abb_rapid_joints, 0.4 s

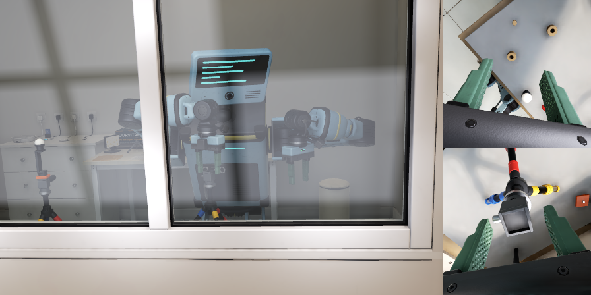R joints 151 15 -97 91 -62 91 99, 475 -20 285, 0 0 -100, 42 91 -1, 60. L joints 135 61 -82 119 105 -104 103, 432 287 235, 0 0 -100, 68 -74 0, 56. Torso joints 327. Base. Camera 2051 221 643, -98 -12 -17, -11 99 -4
T_ROB_R: MoveAbsJ [151.2,14.7,-96.8,90.6,-62.1,91.0,99.4], vmax, fine, tool0;
T_ROB_R: g_MoveTo 60.0;
T_ROB_L: MoveAbsJ [135.2,61.0,-82.2,118.8,105.0,-103.6,102.6], vmax, fine, tool0;
T_ROB_L: g_MoveTo 55.7;
Set_torso [326.8];
Set_base [0.0,0.0,0.0];

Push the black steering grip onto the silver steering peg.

T_ROB_R: MoveAbsJ [151.5,14.1,-94.0,88.0,-61.9,94.6,89.0], vmax, fine, tool0;
T_ROB_L: MoveAbsJ [135.2,61.0,-82.3,118.8,105.0,-103.6,102.5], vmax, fine, tool0;
